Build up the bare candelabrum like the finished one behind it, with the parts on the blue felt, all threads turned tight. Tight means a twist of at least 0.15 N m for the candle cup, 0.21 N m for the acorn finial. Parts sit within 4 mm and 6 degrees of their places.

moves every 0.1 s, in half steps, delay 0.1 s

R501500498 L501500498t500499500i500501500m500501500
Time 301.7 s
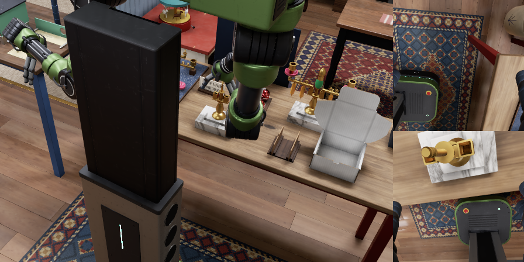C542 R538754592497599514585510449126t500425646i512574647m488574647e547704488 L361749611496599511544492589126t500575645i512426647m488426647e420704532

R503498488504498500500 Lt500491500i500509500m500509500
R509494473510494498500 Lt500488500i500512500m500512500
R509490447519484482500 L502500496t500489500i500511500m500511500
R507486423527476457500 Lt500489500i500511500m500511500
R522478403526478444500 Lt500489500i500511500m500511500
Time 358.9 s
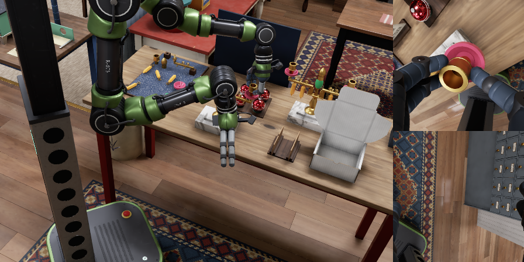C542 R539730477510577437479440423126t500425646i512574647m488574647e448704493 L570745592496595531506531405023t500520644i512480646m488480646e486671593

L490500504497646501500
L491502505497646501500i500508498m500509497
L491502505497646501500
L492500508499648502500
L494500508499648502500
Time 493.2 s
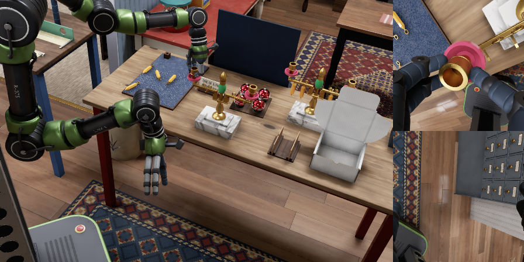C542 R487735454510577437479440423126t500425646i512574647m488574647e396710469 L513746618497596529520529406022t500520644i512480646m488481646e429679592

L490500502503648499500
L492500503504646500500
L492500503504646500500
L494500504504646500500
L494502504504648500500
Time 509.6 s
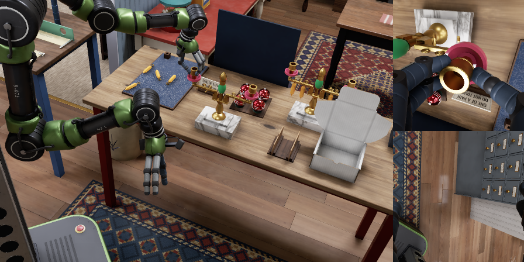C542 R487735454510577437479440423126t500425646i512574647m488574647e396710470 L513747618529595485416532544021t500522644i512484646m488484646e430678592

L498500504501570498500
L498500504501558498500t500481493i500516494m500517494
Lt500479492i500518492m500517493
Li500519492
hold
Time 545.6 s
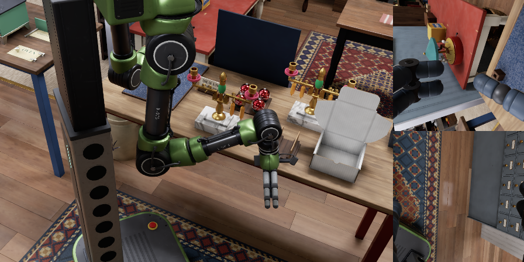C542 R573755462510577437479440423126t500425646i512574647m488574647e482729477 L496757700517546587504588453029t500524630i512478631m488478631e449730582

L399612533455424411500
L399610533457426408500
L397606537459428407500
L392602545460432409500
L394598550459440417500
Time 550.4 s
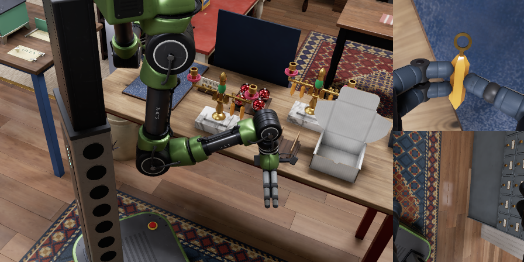C542 R573755462510577437479440423126t500425646i512574647m488574647e482729477 L463789689503594533553526419010t500513629i512487631m488487631e448728599

L532462394549606538500
L532466394538608549500
L532470400526610557500i500504498m500504498
L532472405516608564500
L530476409510606567500
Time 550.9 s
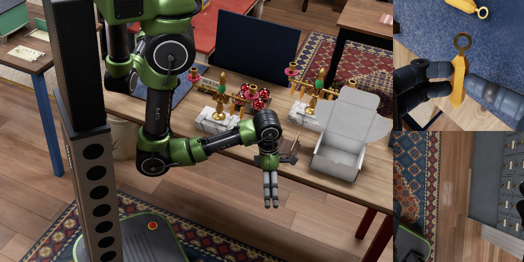C542 R573755462510577437479440423126t500425646i512574647m488574647e482729477 L470780667509584553467553422009t500514629i512487631m488487631e444730570

L530478410508606569500
L528480414505606570500
L528482419505604570500
L527484420505604570500
L528486423504604571500
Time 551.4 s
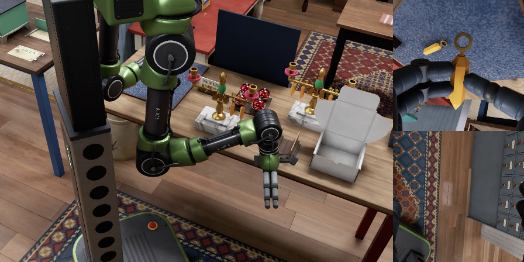C542 R573755462510577437479440423126t500425646i512574647m488574647e482729477 L477776648506586551404518480009t500514629i512487631m488487631e431727561

L528486423502604571500
L528488425502604571500
L530490426505604570500
L530492426507604570500
L530494426512604568500
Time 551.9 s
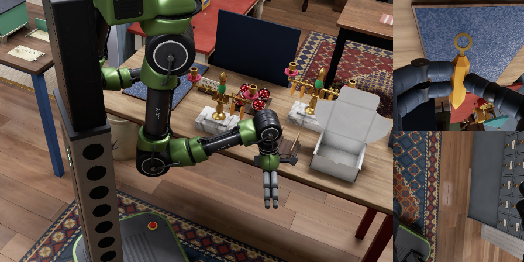C542 R573755462510577437479440423126t500425646i512574647m488574647e482729477 L483773632500586552423467555009t500514629i512487631m488487631e415724569

L530494426517604566500
L530494426525606565500
L530496426530606563500
L531498426535604561500
L533500427539602560500
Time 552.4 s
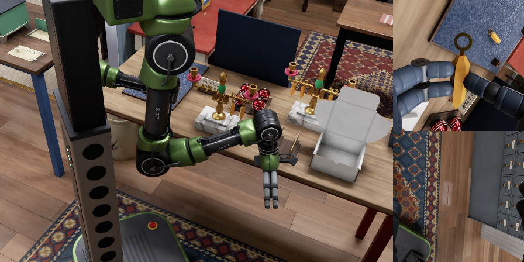C542 R573755462510577437479440423126t500425646i512574647m488574647e482729477 L490771616506575566506433574009t500514629i512487631m488487631e407720591

L535502428548600560500
L538502427553598560500
L540504426560594558500
L547504426565590556500
L558508431575584554500
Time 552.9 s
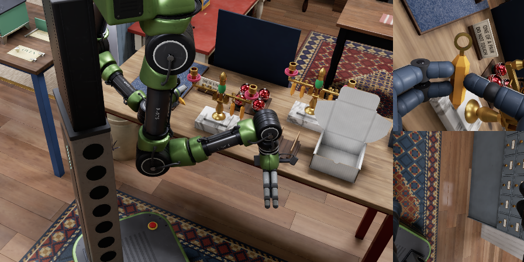C542 R573755462510577437479440423126t500425646i512574647m488574647e482729477 L500770601532551580574434513009t500514629i512487631m488487631e417718613

L568510438582576552500
L581512463585556549500
L587514494583536546500
L580514526574514540500
L565512547562500533500
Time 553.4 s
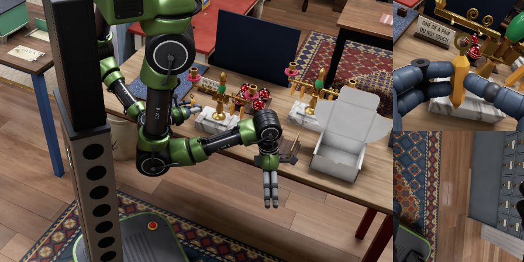C542 R573755462510577437479440423126t500425646i512574647m488574647e482729477 L517771595551514585585478452009t500514629i512487631m488487631e418722604

L544510549546492524500
L528508540530492517500
L515504526515494511500
hold
L500502504502498501500
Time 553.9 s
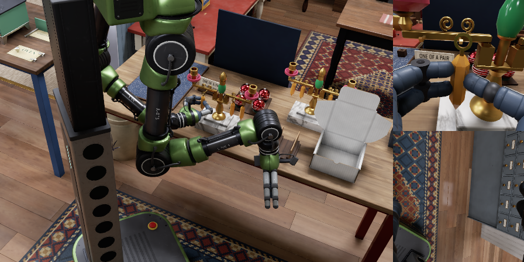C542 R573755462510577437479440423126t500425646i512574647m488574647e482729477 L523771602547500588588500453009t500514629i512487631m488487631e418724593

hold
hold
L504504506498496499500
L507506514498494499500
L507506518500494500500
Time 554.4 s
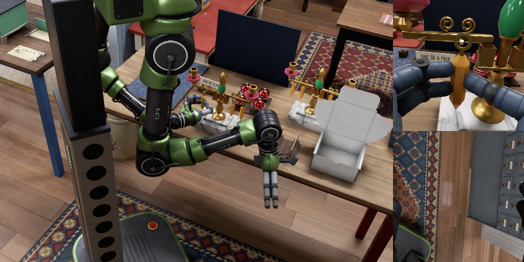C542 R573755462510577437479440423126t500425646i512574647m488574647e482729477 L524772603545500589589500455009t500514629i512487631m488487631e418725592

L506506516500496500500
L504508515
L503510512
L503510512
L504508510
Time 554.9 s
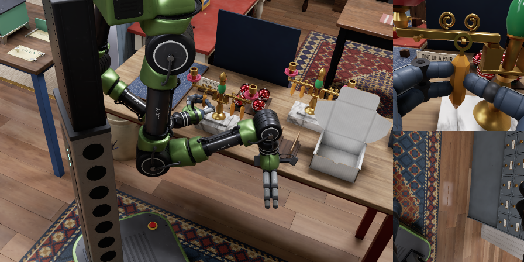C542 R573755462510577437479440423126t500425646i512574647m488574647e482729477 L525773607543500590590500457009t500514629i512487631m488487631e419725589

L504508510
L505508509
hold
hold
hold
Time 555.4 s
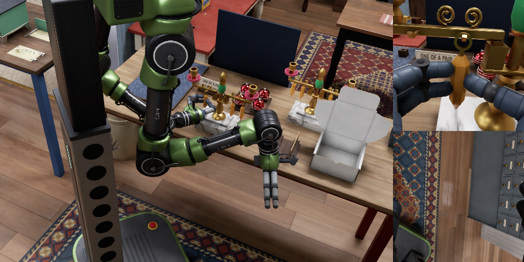C542 R573755462510577437479440423126t500425646i512574647m488574647e482729477 L526774609543500590590500457009t500514629i512487631m488487631e419725587

hold
hold
L497502501
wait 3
Lt500498500i500503498m500503499
Lt500499500i500501500m500501500
Lt500501500i500499500m500499500
L497502497t500502499i500498500m500497500
L491502481t500503500i500496500m500496500
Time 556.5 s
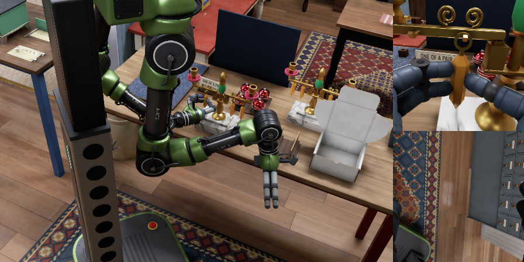C542 R573755462510577437479440423126t500425646i512574647m488574647e482729477 L526774609543500590590500457011t500515630i512486631m488486631e419725587

L480502461t500504500i500496500m500496500
L470498444498502499500
L458492436493502495500t500504500i500497500m500497500
L432474445479500487500t500505500i500495500m500495500
L405456462464494478500
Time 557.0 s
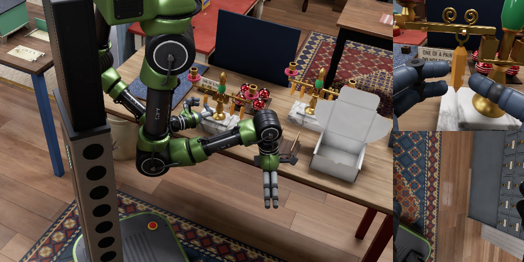C542 R573755462510577437479440423126t500425646i512574647m488574647e482729477 L521773599544502590590497456021t500520630i512482631m488481631e421724598

L385440494446478468500t500503500
L378434526437460460500
L388440559433438452500i500499500
L403448578438422447500
L426462588445416446500
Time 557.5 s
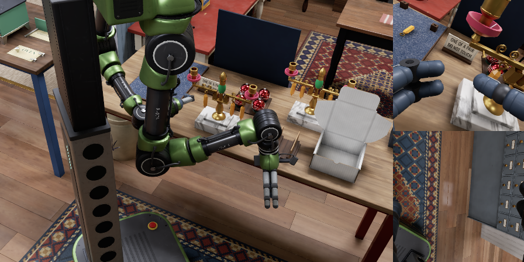C542 R573755462510577437479440423126t500425646i512574647m488574647e482729477 L497761602526531592591460488029t500524630i512478631m488478631e418717616

L444472589453416447500
L460482589460422450500
L470488591467426451500
L476492592469430450500
L482498594471430451500
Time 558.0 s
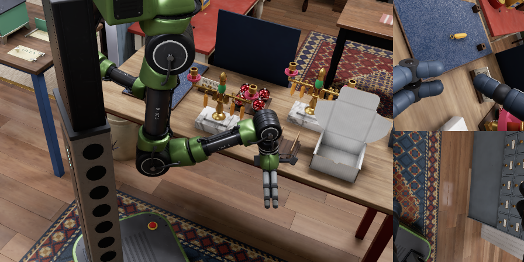C542 R572755462510577437479440423126t500425646i512574647m488574647e482729477 L485757621490559580558438553029t500524630i512477631m488478631e401717591

L486504599474432450500
L491510603474432450500
L495518613473428445500
L499526626474422439500
L502540638479418432500
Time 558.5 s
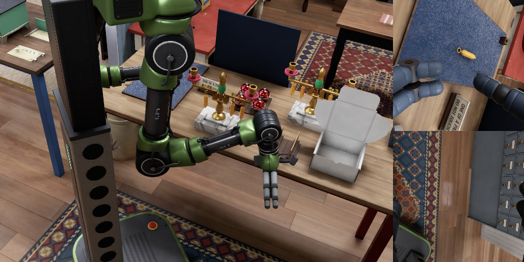C542 R573755461510577437479440423126t500425646i512574647m488574647e482729477 L483759642480581556497443582029t500524630i512477631m488478631e417724565

L505554646488418425500
L509572641486418431500
L513586634478422440500
L514594615464430456500
L513598592453440473500
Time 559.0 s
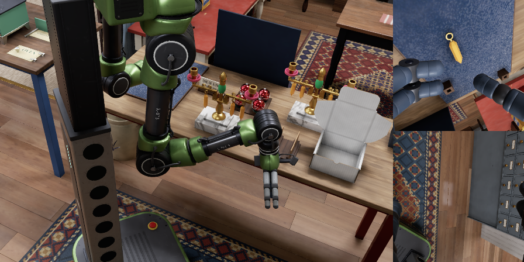C542 R573755462510577437479440423126t500425646i512574647m488574647e482729477 L486774670497594534429474565029t500524630i512477631m488478631e447730578

L508590562452452486500
L505580539457464495500
L501562518468476497500
L499544506481486498500
L497526501490492498500
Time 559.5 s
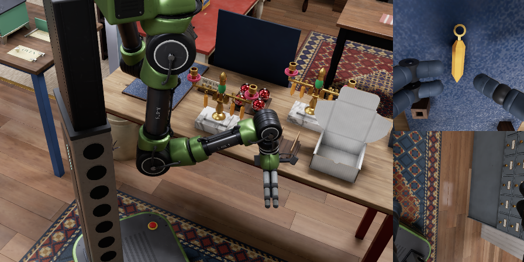C542 R573755462510577437479440423126t500425646i512574647m488574647e482729477 L488792681500600502410499544029t500524630i512477631m488478631e460727599

L498512499
hold
hold
L501514498502500501500
L501526498
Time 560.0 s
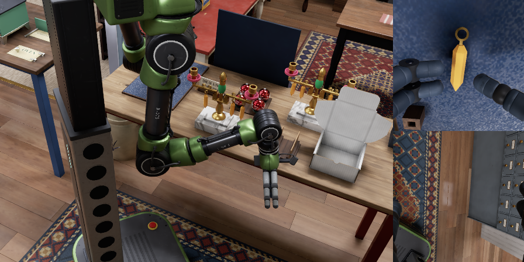C542 R573755462510577437479440423126t500425646i512574647m488574647e482729477 L488795681500600500409500541029t500524630i512477631m488478631e460726601

L501538498
L500538500
L500536500
L498528499t500496500i500504500m500505500
L499518497t500495500i500505500
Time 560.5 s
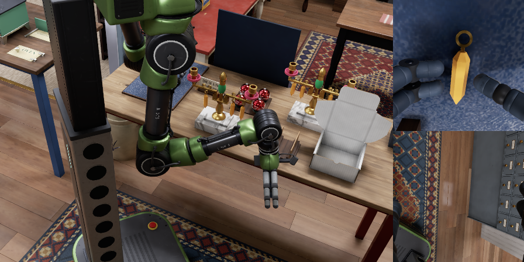C542 R573755462510577437479440423126t500425646i512574647m488574647e482729477 L489802681500600500409500541027t500523630i512478631m488479631e462726602

Lt500495500i500505500m500505500
Lt500495500i500505500m500506500
L498502499500502500500t500495500i500505500m500506500
Lt500495500i500505500m500506500
Lt500495500i500505500m500506500
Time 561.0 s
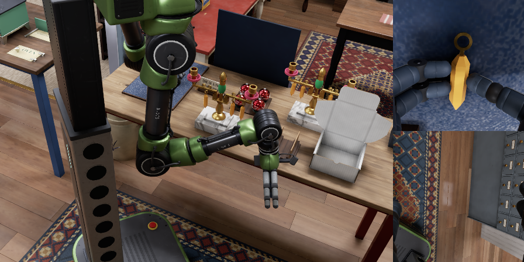C542 R573755462510577437479440423126t500425646i512574647m488574647e482729477 L489803681500600500409500542012t500515630i512486631m488487631e462726602

Lt500499499i500501499m500501499
Lt500497498i500502499m500503498
Lt500496497i500502498m500503497
L498498499i500503499m500504498
L499484497502502501500
L499464497506504501500i500503499
L499436491520516500500
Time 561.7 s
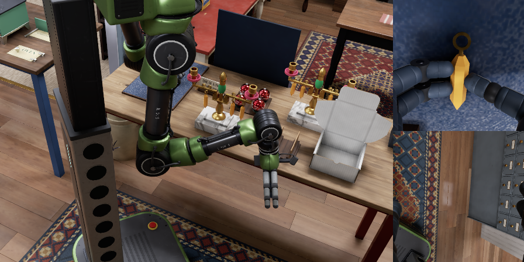C542 R573755462510577437479440423126t500425646i512574647m488574647e482729477 L488802681500600501410499543010t500514629i512487631m488488631e461726601

L497414481535528500500
L495390461552546505500
L491372440561562515500
L492366416552576531500
L492372401539584547500
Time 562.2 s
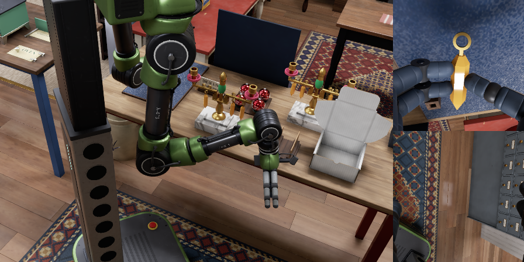C542 R573755462510577437479440423126t500425646i512574647m488574647e482729477 L488780675500595531427479564010t500514629i512487631m488488631e445730575

L496388387531588561500
L495406378530592567500
L498424371536594570500
L499440369543594568500
L502458377545586563500
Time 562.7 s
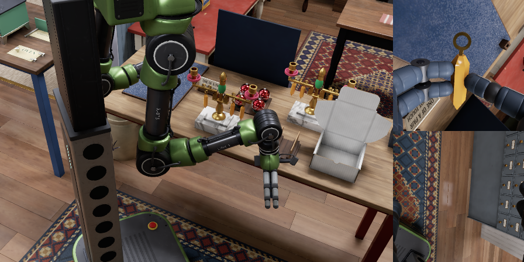C542 R573755462510577437479440423126t500425646i512574647m488574647e482729477 L487757650489580559499441581010t500514629i512487631m488488631e413722563

L505472387543580557500
L506486398540572554500
L510496406537566551500
L514504412537562546500
L517512414539562545500
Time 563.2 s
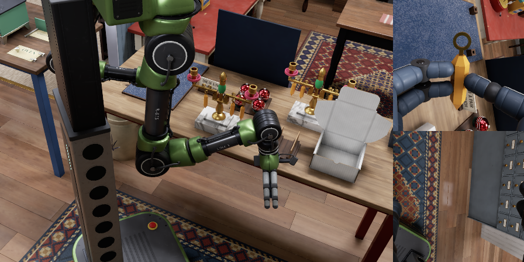C542 R572755462510577437479440423126t500425646i512574647m488574647e482729477 L488751627501555584563435542010t500514629i512487631m488488631e394713592

L520520413542562544500
L524528413544562545500
L536544411552566546500
L550564408562570548500
L565580423565564545500
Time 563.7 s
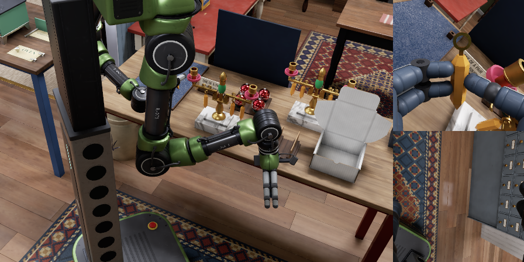C542 R573755462510577437479440423126t500425646i512574647m488574647e482729477 L495756609530529591589457485010t500514629i512487631m488488631e414713621

L575586452562548539500
L572576489549526532500
L562558518539508525500
L547536533527498518500
L532520533517494512500
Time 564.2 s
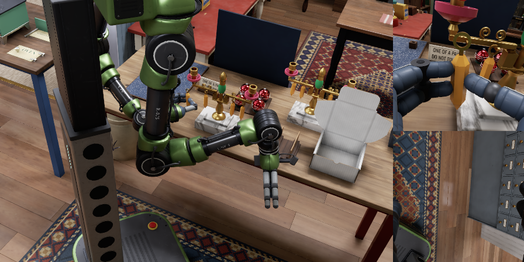C542 R573755462510577437479440423126t500425646i512574647m488574647e482729477 L510770603549503587587494452010t500514629i512487631m488488631e412720603

L518510523508496506500
L508506512
hold
L499502502
hold
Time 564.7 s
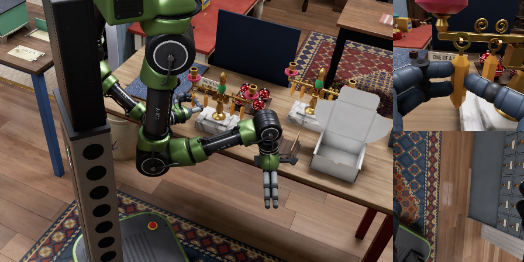C542 R573755462510577437479440423126t500425646i512574647m488574647e482729477 L514772607547500588588500453010t500514629i512487631m488488631e411721597

hold
L500502504501496503500
L504502510503490503500
L508502517503488503500t500497499i500503498
L510504517503490503500
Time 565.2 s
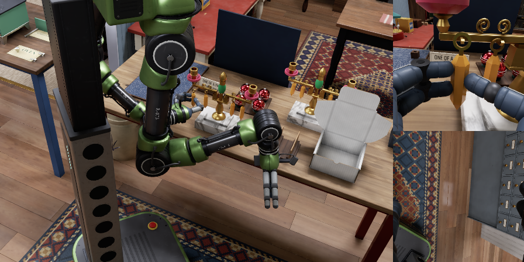C542 R573755462510577437479440423126t500425646i512574647m488574647e482729477 L514772608544500590590502456010t500514629i512487631m488488631e412722595

L508506517
L505508513
L503508512
L503510512
L503508512
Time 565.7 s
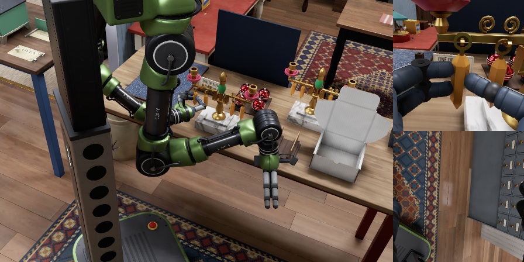C542 R573755462510577437479440423126t500425646i512574647m488574647e482729477 L516773611541499591591503459010t500514629i512487630m488488631e412722591

L504508510
L503508508
hold
hold
hold
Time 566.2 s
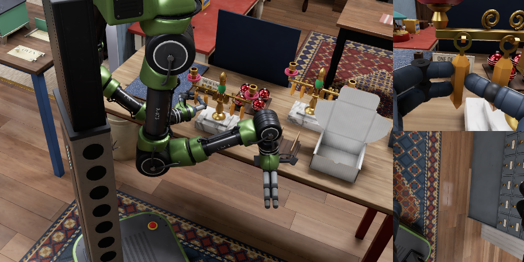C542 R573755462510577437479440423126t500425646i512574647m488574647e482729477 L517774613541499591591503459010t500514629i512487630m488488631e412723589

hold
L499502502
Lm500503499
Lt500499500i500501500m500501500
L500500500t500501500i500499500m500499500
Lt500502500i500498500m500498500
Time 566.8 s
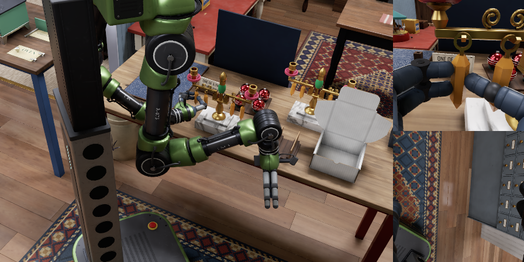C542 R573755462510577437479440423126t500425646i512574647m488574647e482729477 L517774613541499591591503459011t500515630i512487631m488487631e412723588

L499502497t500504500i500496500m500496500
L491502481i500496500m500495500
L482502462
L473500441
L467496429498500499500
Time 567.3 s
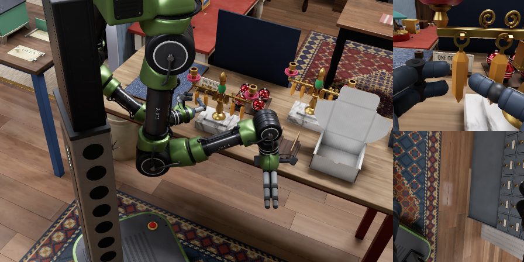C542 R573755462510577437479440423126t500425646i512574647m488574647e482729477 L514774608541499591591503459019t500519630i512482631m488482631e414722595

L463488414496496500500
L457482401494494504500t500502500i500498500m500498500
L452480393496492505500t500511500i500489500m500490500
L450482392499492502500t500519506i500481506m500482506
L457484403503496499500t500521514i500479514m500480514
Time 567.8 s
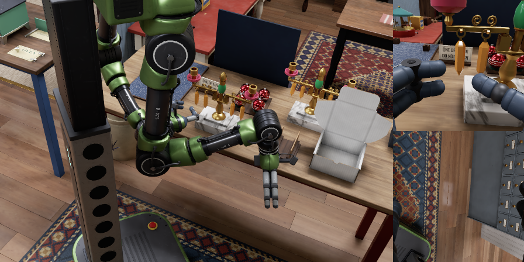C542 R573755462510577437479440423126t500425646i512574647m488574647e482729477 L505770588538502592592504462038t500529631i512473632m488473633e431724606

L461488418505500498500t500522513i500478513m500477513
L471492440505504498500t500525509i500473509m500472508
L479494458503504497500t500528504i500476504m500476504
L489496476501504498500t500524501i500476501m500477501
Lt500514500m500486500
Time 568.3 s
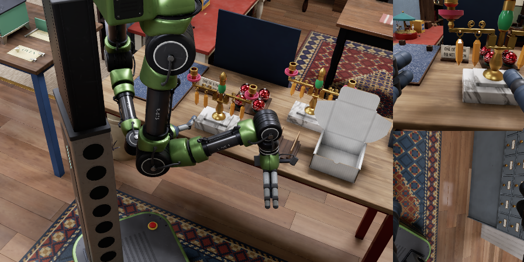C542 R573755461510577437479440423126t500425646i512574647m488574647e482729477 L499768575541499591591503460118t500569646i512434647m488434647e440727603

Lt500506499m500492499
hold
Lt500501500
hold
hold
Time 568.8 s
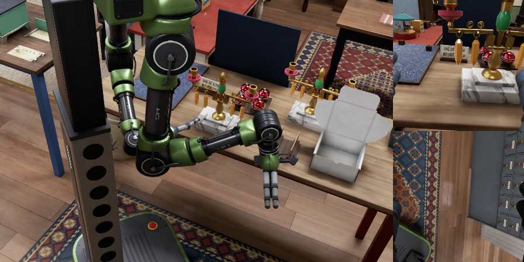C542 R573755462510577437479440423126t500425646i512574647m488574647e482729477 L499768574541499591591503459126t500575645i512426647m488426646e440727603

hold
hold
hold
hold
hold
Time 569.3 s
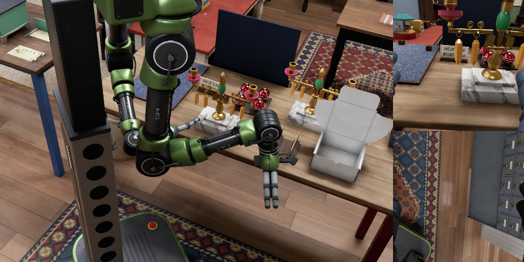C542 R573755462510577437479440423126t500425646i512574647m488574647e482729477 L499768574541499591591503459126t500575646i512426647m488426646e440727603

done
